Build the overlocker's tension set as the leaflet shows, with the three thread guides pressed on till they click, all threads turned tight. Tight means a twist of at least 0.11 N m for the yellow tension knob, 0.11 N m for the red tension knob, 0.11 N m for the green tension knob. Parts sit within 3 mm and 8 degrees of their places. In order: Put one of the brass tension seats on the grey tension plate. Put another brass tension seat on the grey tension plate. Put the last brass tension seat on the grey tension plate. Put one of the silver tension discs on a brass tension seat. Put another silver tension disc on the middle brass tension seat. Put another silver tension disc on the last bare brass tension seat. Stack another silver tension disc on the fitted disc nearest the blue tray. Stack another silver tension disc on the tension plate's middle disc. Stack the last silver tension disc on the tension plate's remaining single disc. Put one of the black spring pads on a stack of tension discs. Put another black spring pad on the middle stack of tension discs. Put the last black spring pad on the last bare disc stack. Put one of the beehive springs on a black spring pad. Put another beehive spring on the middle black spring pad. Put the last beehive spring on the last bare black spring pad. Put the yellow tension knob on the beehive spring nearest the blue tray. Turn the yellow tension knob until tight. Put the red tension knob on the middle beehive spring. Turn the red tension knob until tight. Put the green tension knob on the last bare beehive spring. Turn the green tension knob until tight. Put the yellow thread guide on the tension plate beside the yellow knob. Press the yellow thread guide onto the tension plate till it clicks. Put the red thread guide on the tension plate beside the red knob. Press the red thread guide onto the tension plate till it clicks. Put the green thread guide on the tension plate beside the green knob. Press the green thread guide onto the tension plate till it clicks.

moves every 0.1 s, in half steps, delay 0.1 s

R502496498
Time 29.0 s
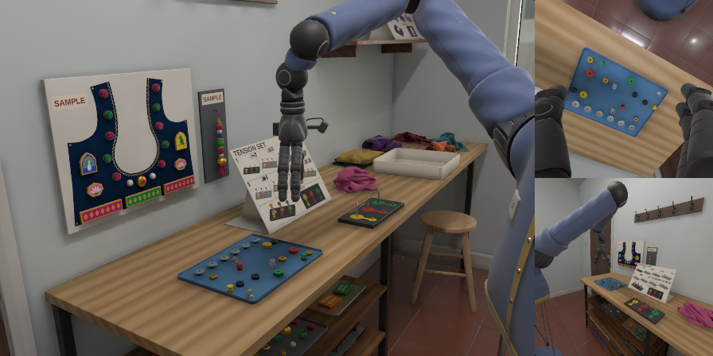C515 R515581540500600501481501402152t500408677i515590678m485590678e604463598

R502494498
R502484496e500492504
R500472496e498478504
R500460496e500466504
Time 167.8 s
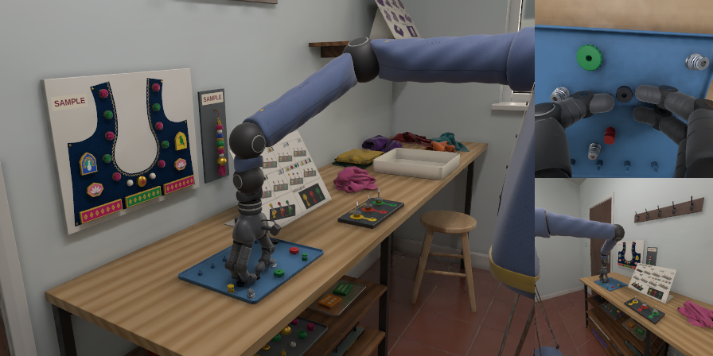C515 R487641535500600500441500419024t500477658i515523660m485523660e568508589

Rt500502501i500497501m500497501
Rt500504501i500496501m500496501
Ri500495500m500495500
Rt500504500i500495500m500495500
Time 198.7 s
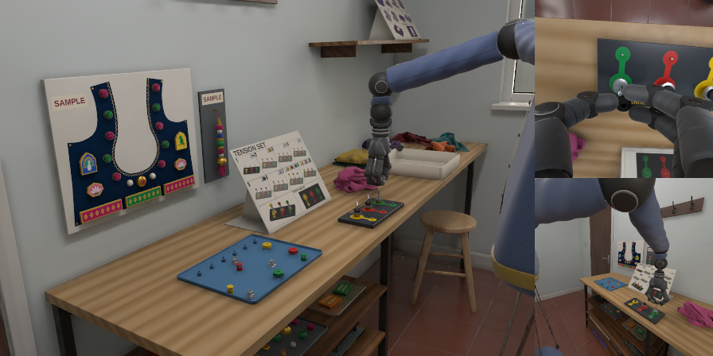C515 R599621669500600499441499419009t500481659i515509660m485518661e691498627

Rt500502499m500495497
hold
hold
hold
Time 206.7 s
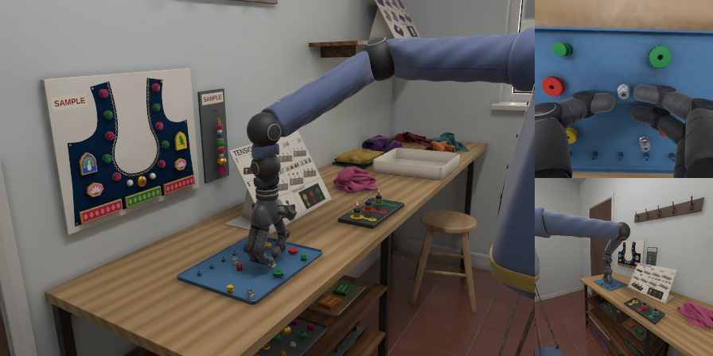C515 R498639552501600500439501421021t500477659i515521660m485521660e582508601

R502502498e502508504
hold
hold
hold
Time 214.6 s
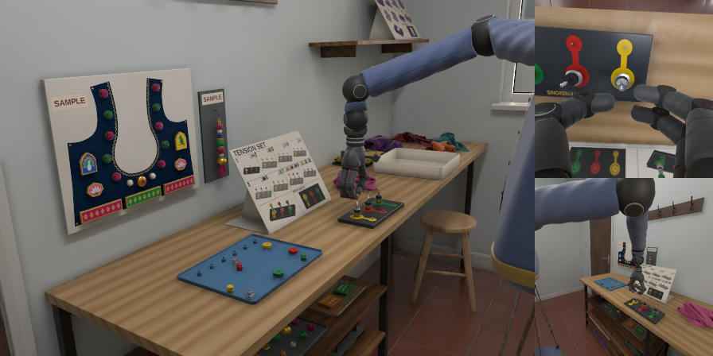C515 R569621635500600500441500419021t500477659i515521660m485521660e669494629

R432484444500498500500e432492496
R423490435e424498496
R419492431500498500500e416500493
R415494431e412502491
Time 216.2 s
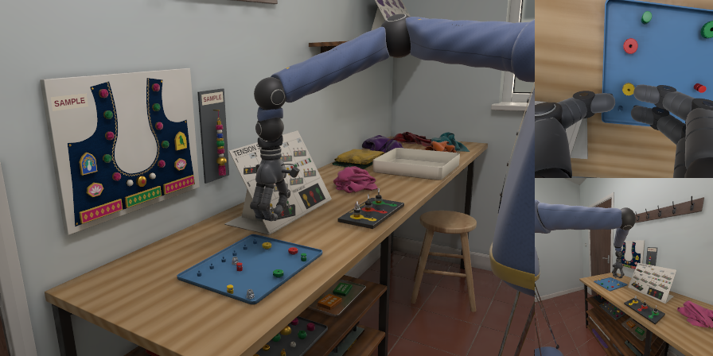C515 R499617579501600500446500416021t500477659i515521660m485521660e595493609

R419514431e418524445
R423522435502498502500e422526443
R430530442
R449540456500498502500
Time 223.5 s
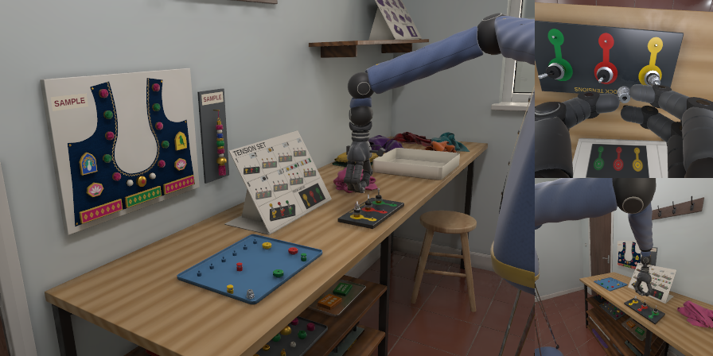C515 R578620649500600500441500419006t500483659i515516661m485507659e676493628

R523506516
R511504507
R504498500502500500500
hold
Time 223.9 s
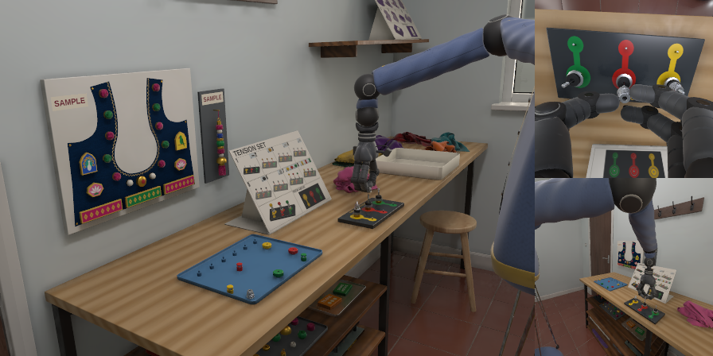C515 R584622654500600499440500420006t500483659i515516661m485507659e680495628

hold
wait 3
R500496496
hold
hold
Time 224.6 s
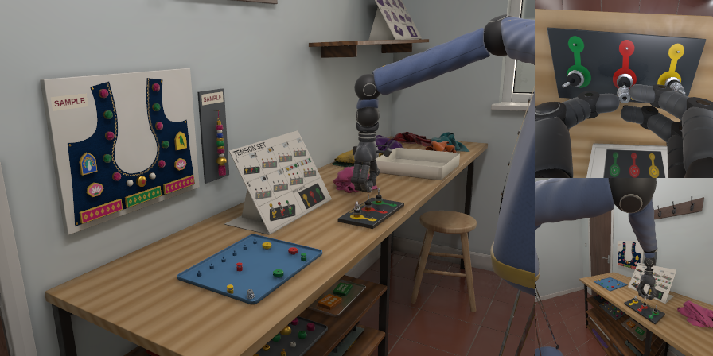C515 R584622654500600500441500420006t500483659i515516661m485507659e680495628

R500500496
R500506496
R500508496
R500506498
R500504498
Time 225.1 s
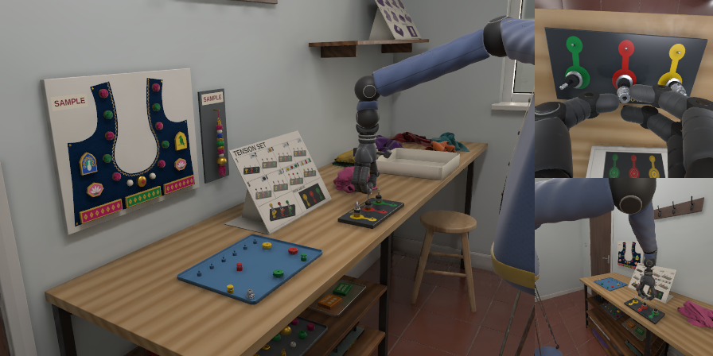C515 R584623654500600500441500420006t500483659i515516661m485507659e680495628

R500506498
R500512496t500502500i500495498
R500518496
R500520498
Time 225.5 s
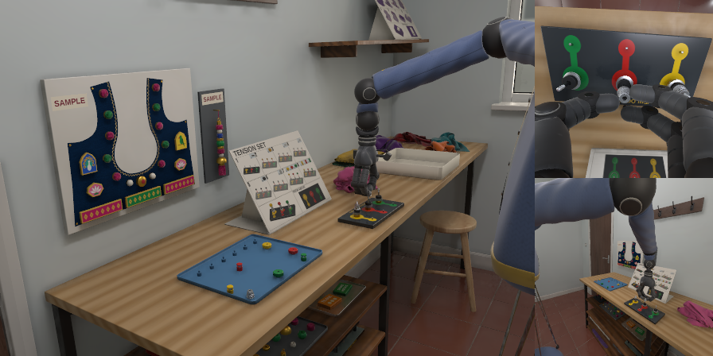C515 R584626654500600500440500420006t500483659i515516661m485507659e679497628

R500518498
R500514496
R500508496
R500502498
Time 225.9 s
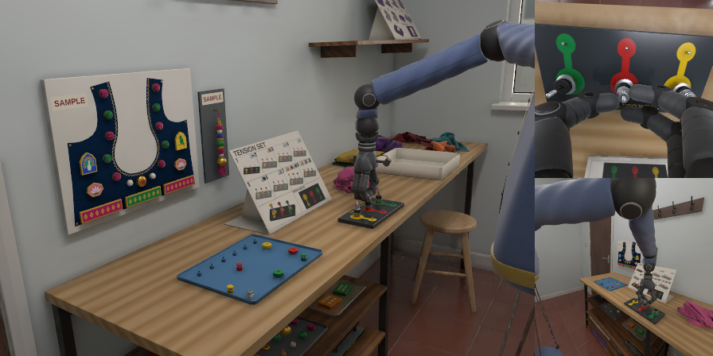C515 R584631654500600500440500420006t500482660i515516661m485507659e678499628

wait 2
Ri500497498
Rt500501500i500499500
Rt500499500i500501500m500501500
Rt500497500i500502500m500503500
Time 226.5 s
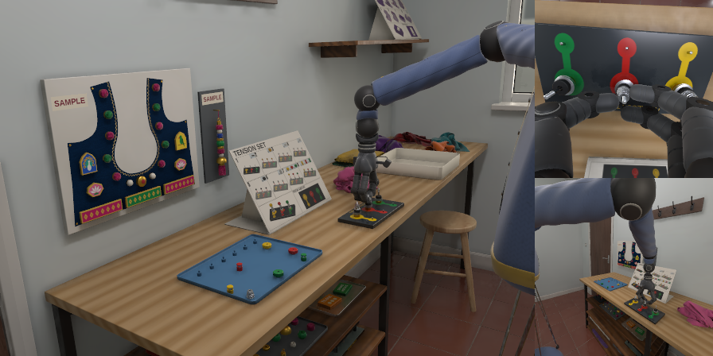C515 R584631654500600500440500420007t500482660i515516661m485507659e678499628

Rt500496500i500504500m500504500
R500496496t500494500i500506500m500509500
Rt500497500i500504500m500511501
Rt500499499
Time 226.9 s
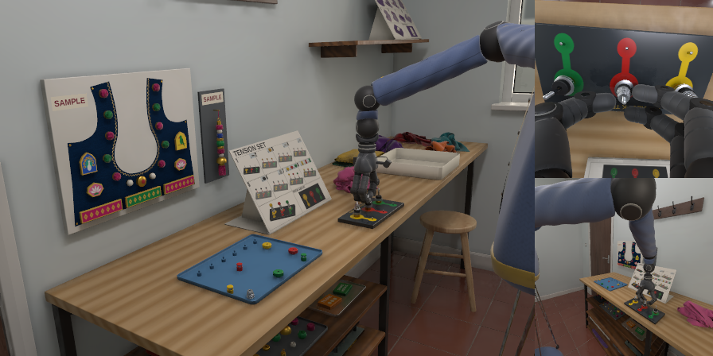C515 R584632654500600500440500420017t500477660i515520661m485513659e678499628

Rm500506501
hold
R500494498m500501500
R500482498e498494500
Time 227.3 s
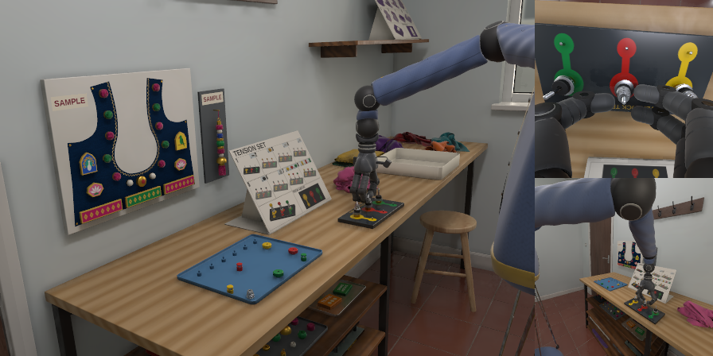C515 R584631654500600500440500420021t500477659i515522661m485521660e678499628

R500466496e504484498
R500454496500498500500
R497448494500496500500
R488456479500490500500
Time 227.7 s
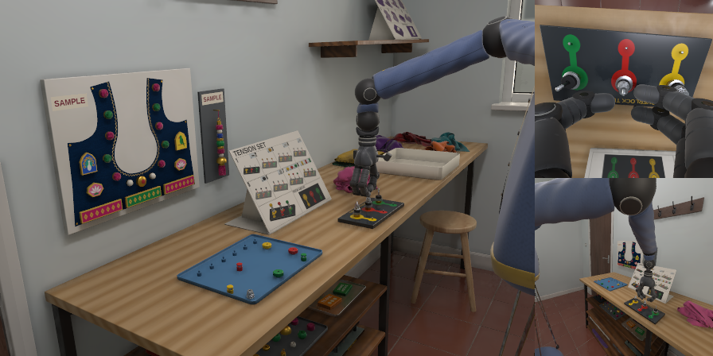C515 R584624654500600500441500419021t500477659i515522661m485521660e680496628

R475468460500482500500
R463478441500474500500
R454482428500464500500e460482501
R447488417500454498500
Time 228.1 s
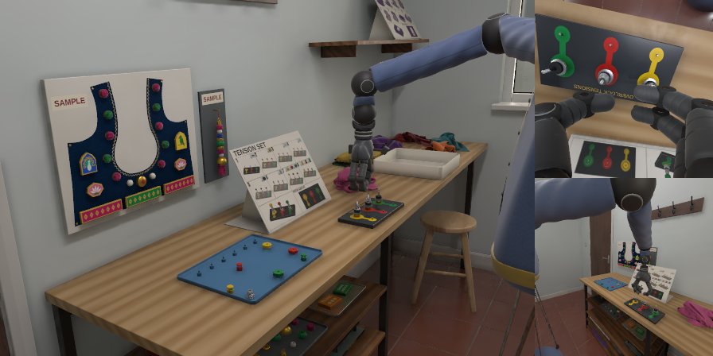C515 R577618644499600500455500411021t500477659i515522661m485521660e678493628

R441492411498448498500
R441496407498442500500
R441496409498436502500e432484496
R441496409500432500500
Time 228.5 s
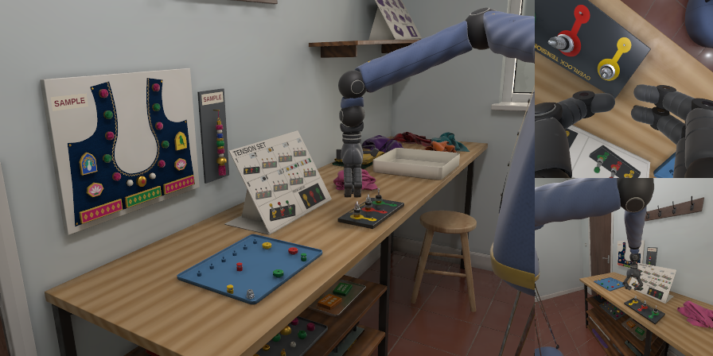C515 R565617625500600500496500400021t500477659i515522661m485521660e665489628

R439496407500430500500
R441498407498428500500
R441496411498426502500e425488488
R441496409498422502500e421482483
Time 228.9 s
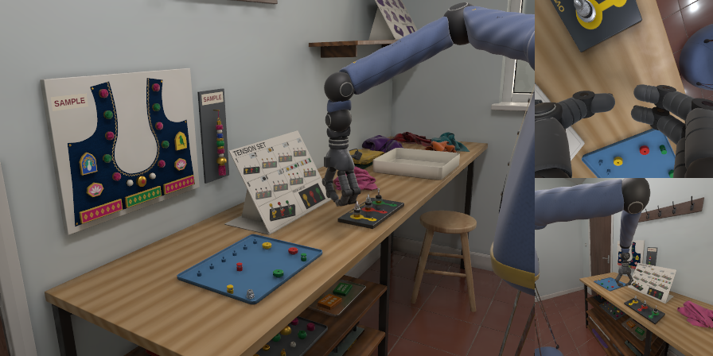C515 R551617605501600500548500412021t500477659i515522661m485521660e648485626

R441496409500420500500e413484479
R439498409500420500500e414488477
R439498407498418500500e412486473
R441496407498418500500e412486469
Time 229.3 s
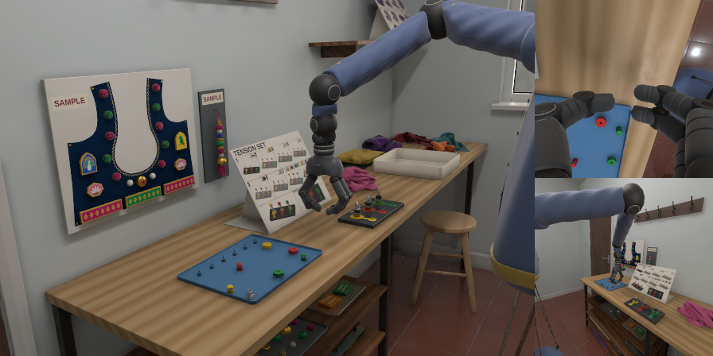C515 R538617585500600500590500457021t500477659i515522661m485521660e628481621

R441496409500418502500e413484463
R441498409500420502500
R441496409498420500500
R441496409498420500500
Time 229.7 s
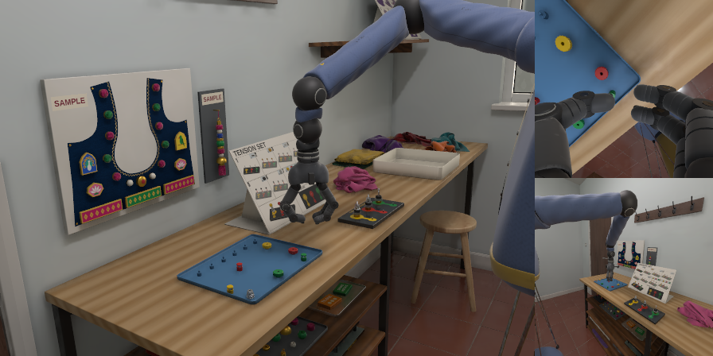C515 R525617566500600500598500518021t500477659i515522661m485521660e608476612

R441498409500422502500e416486447
R441498409500426502500e415486441
R441496409500428500500e417488437
R441498409500430500500e419494435
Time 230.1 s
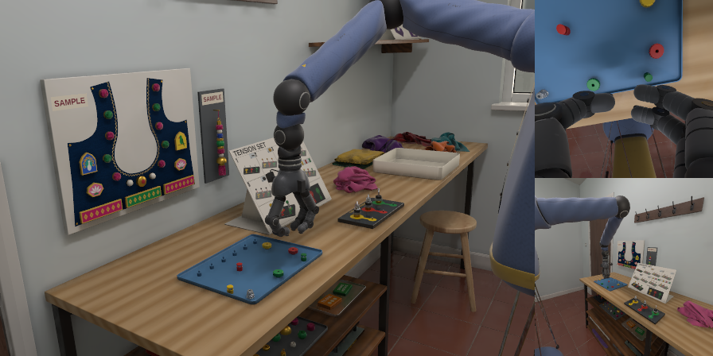C515 R511617546500600500572499570021t500477659i515522661m485521660e588473600

R441502407498434502500e423496434
R439506409498438502500
R441512411500442500500
R447522415500450500500
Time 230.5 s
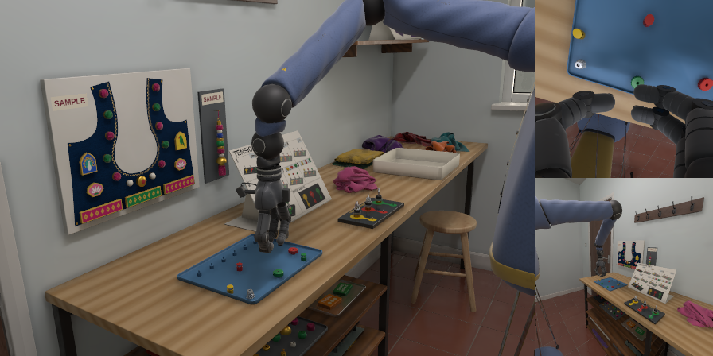C515 R498619526500600500529500596021t500477659i515522661m485521660e570471584

R452530426500458502500
R464538445500466502500
R477540462500474502500
R488536477500484502500
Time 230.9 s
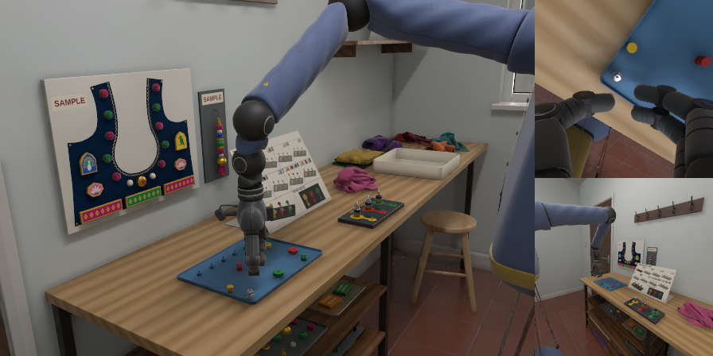C515 R488626512501600501499499600021t500477659i515522661m485521660e556475569

R495528490500492502500
R498514496
hold
hold
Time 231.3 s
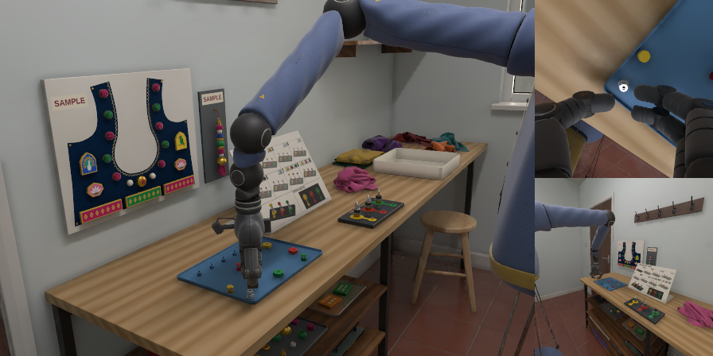C515 R487632510500600500493500600021t500477659i515522661m485521660e553479566

R502518498
R500536498
R500540496e489530493
R500532498500500500500
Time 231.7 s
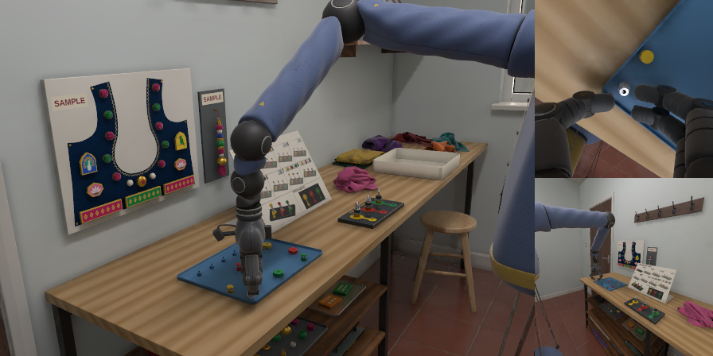C515 R487637510500600500494500600021t500477659i515522661m485521660e552482566

R500516498
hold
hold
hold
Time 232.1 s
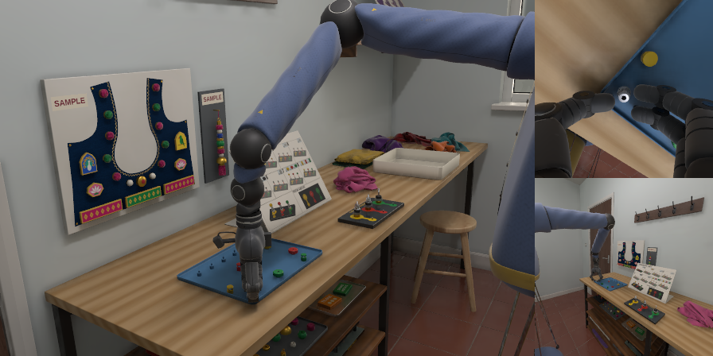C515 R487640510500600500494500600021t500477659i515522661m485521660e551485565

Rt500505500i500495500m500495500
Ri500494500
Rt500505500m500495500
Rt500504500i500494500m500495500
Ri500494500m500495500
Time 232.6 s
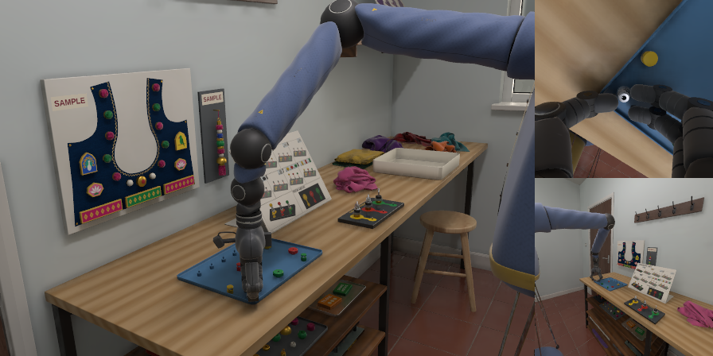C515 R487640510500600500494500600012t500482659i515517661m485516660e551485565

Rt500498500i500499499m500495500
Rm500494499
Rt500501499i500497498m500498499
Rt500504498i500496499
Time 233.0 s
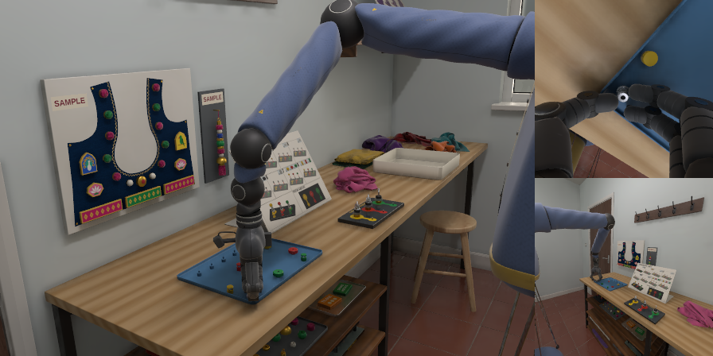C515 R487640510500600500494500600009t500481659i515515661m485510660e551485565

Ri500496499
hold
R502488498
R502474498
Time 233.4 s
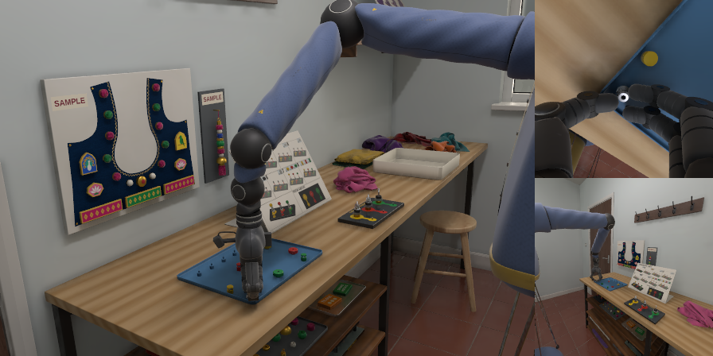C515 R487640510500600500494500600008t500482659i515515661m485510660e551485565

R500458500500504500500
R504448504500510500500
R515438517500518500500
R525436534500526500500
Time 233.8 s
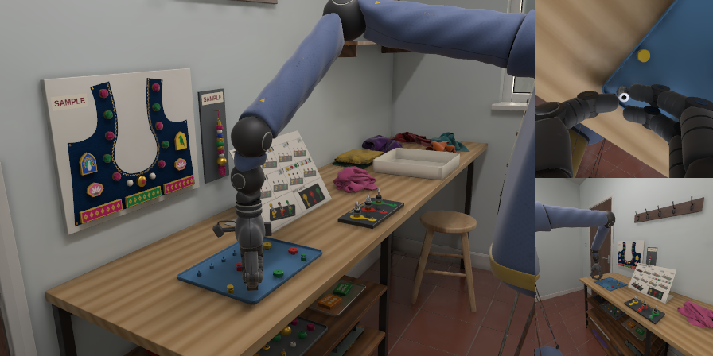C515 R488632511500600500497500600008t500482659i515515661m485510660e553480567

R539446557500534498500
R552460573500542498500
R557474583500548500500e570492574
R561488587500552498500e572498572
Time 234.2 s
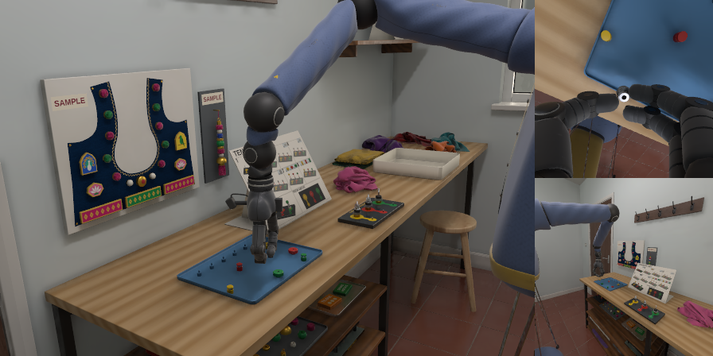C515 R496621523500600500522500597008t500482659i515515661m485510660e565473580

R563496587500556498500
R561498585500558498500
R561498585500560498500
R561498587502564498500t500503499i500495497e581514563
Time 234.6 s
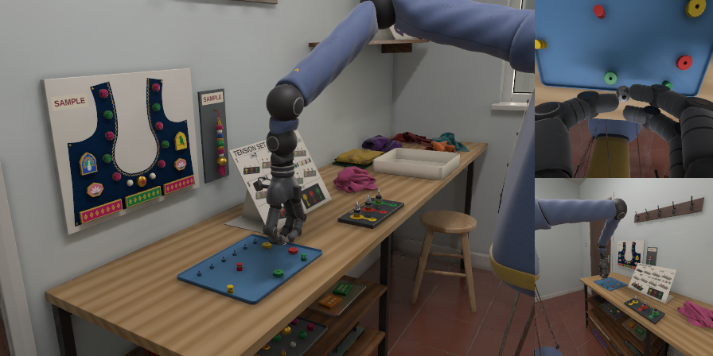C515 R509620542500600499560501580008t500482659i515515661m485510660e583473596

R561498587502566500500e584512557
R561496587502568500500e588516555
R563498587500570498500e588522551
R561498587500572498500e590520548
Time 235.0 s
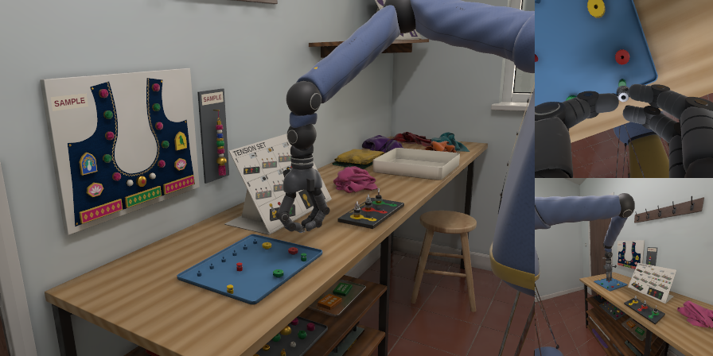C515 R523620563499600500592501540008t500482659i515515661m485510660e602476610

R561498587500574500500e591520542
R561496587502574500500e591518538
R561496587502574498500e590520533
R561498587500574498500e588522529
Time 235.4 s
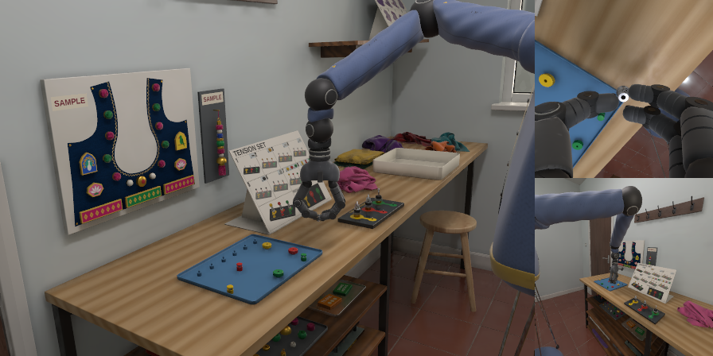C515 R537620583499600499599501485008t500482659i515515661m485510660e624480619

R561498587500574498500e586522525
R561498587502572498500e585520521
R561498585502572498500e581520517
R561496587502572500500e583522515
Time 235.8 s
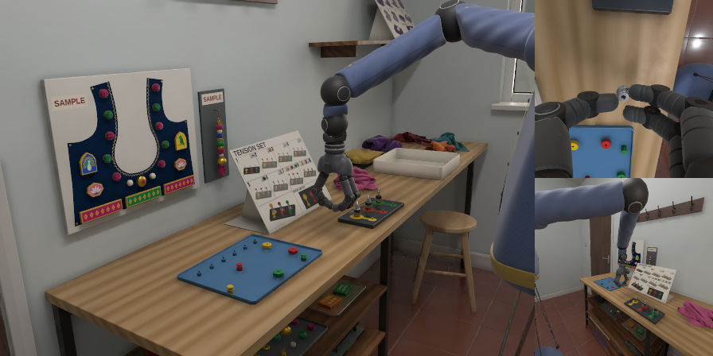C515 R550620603500600499575500434008t500482659i515515661m485510660e644484625

R561496587502570500500e577520510
R563498587502568498500e574522508
R561498587502564498500e568522506
R561496587502562500500e564520503
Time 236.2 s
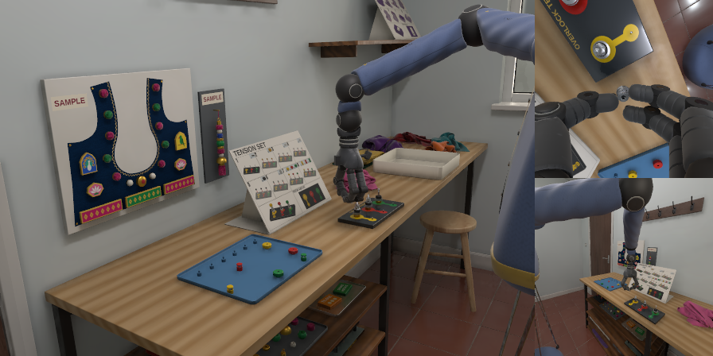C515 R564620623500600499530500405008t500482659i515515661m485510660e662488628

R561496585500560500500e560518501
R561496587500558498500e552520500
R561496587502554498500e548516498
R561496587502550500500e544514498
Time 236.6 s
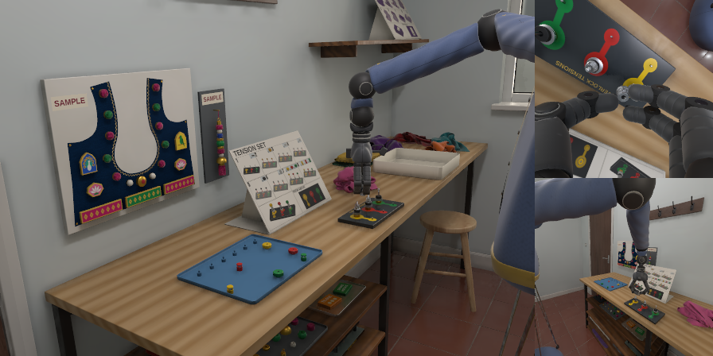C515 R578620642500600499484499401008t500482659i515515661m485510660e676491628

R559496583502544500500e538512497
R556498579502538498500
R547500566502530498500
R536500553502522498500
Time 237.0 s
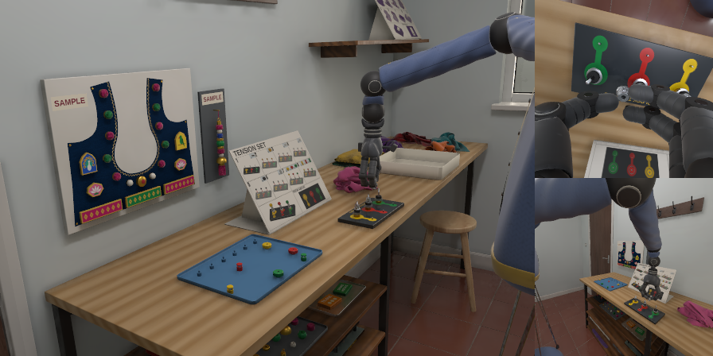C515 R591620662500600499451499413008t500482659i515515661m485510660e685494627

R525504536502514500500
R516504521502508500500
R509502509
hold
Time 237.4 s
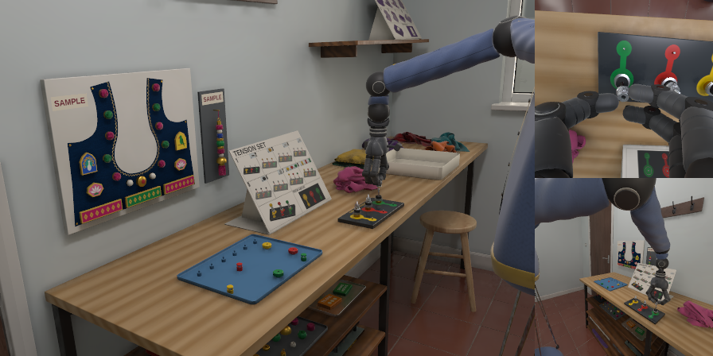C515 R597621670500600499441499419008t500482659i515515661m485510660e688496627

R500496496
hold
hold
R498500496
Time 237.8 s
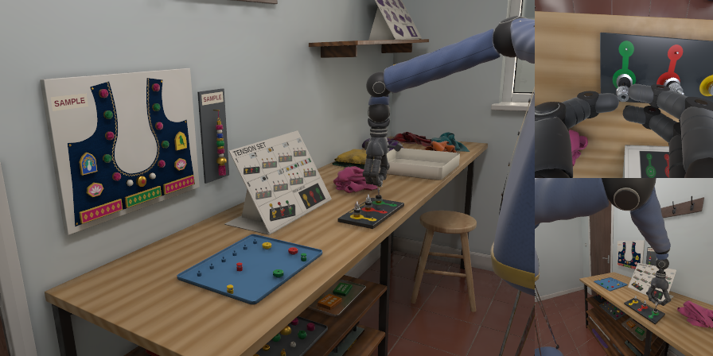C515 R597622671500600500441500419008t500482659i515515661m485510660e688496627

R496504496
R496506496
R498506496
R500506496
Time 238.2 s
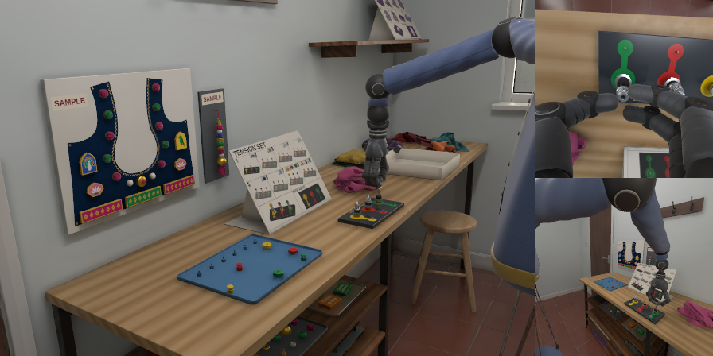C515 R597623671500600500441500419008t500482659i515515661m485510660e687496627

R502506498
R500512498
R500518498
R500518496e486506503
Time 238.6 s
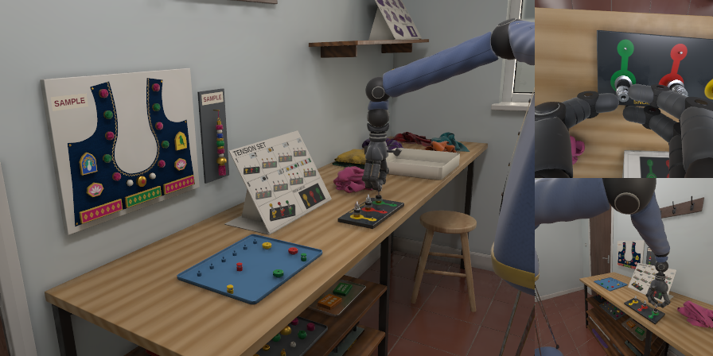C515 R597626671500600500441500419008t500482659i515515661m485510660e687498627

R500518496
R500514496
R500508496e498520502
R500500498
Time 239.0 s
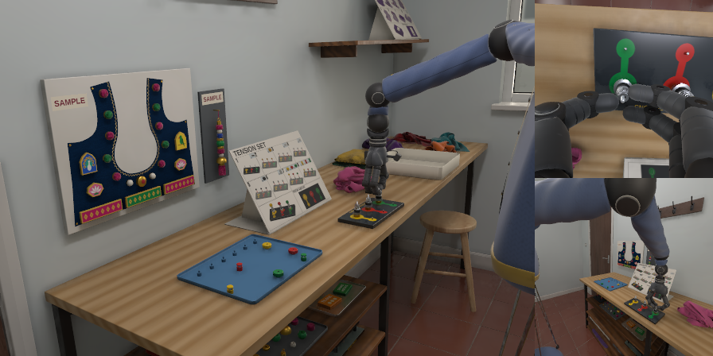C515 R597631671500600500441500419008t500482660i515515661m485510660e685499628

hold
hold
R498498496
Rt500502499i500496498
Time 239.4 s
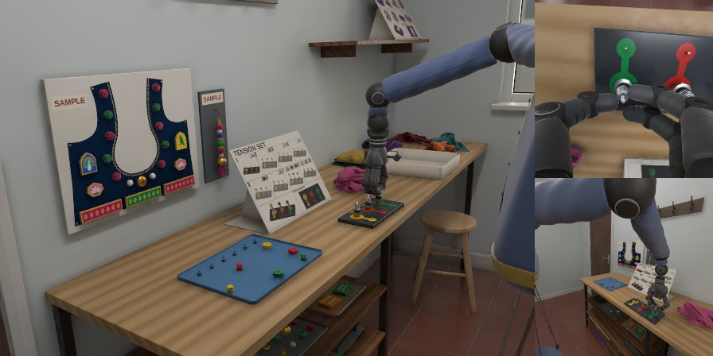C515 R597631671500600500441500419008t500482659i515515661m485510660e686500628

Rt500501500i500499500
Rt500499500i500501500m500501500
Rt500498500i500502500m500503500
Rt500496500i500504500m500504500
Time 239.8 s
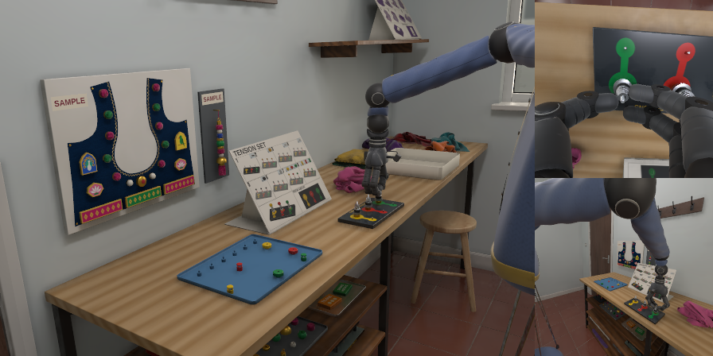C515 R597631671500600500441500419009t500481660i515515661m485510660e686500628

Rt500492499i500509499m500512500
Rt500494499m500512500
Ri500505500
hold
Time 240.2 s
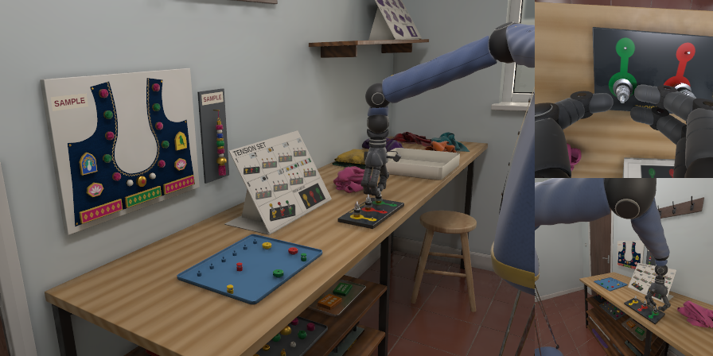C515 R597631671500600500441500419026t500474659i515523660m485521659e686500628

Rt500501500
R500494498t500501500
R500482498
R500468496
R500454494
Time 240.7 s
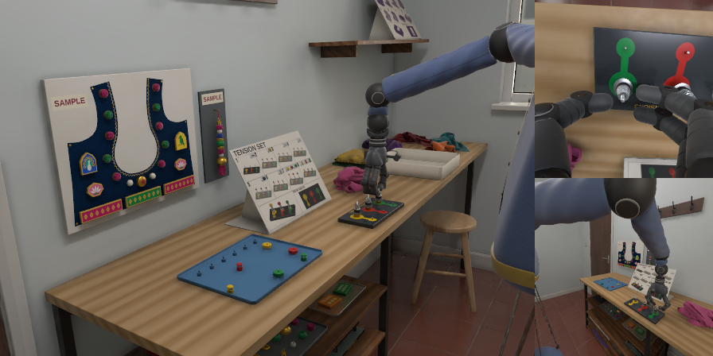C515 R597630671500600500441500419027t500475659i515524660m485524660e686500628

R497448494500498500500
R483456483500494500500
R467470467500490500500
R448478454500482498500e457486505
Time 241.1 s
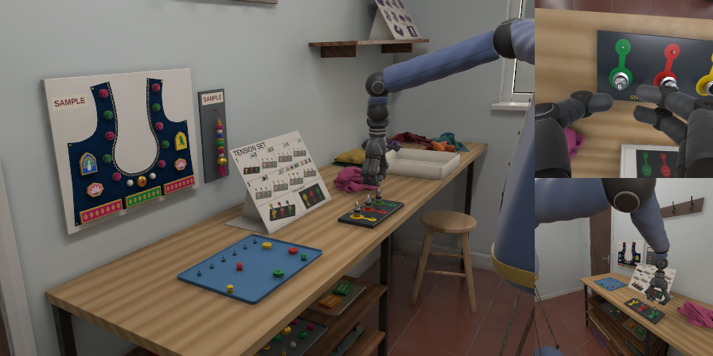C515 R595621669499600500443500418027t500475659i515524660m485524660e688497627

R436484443500476498500e445486506
R427488432500472500500e441490505
R424494428500468500500e435494505
R422496427500462500500e434490503
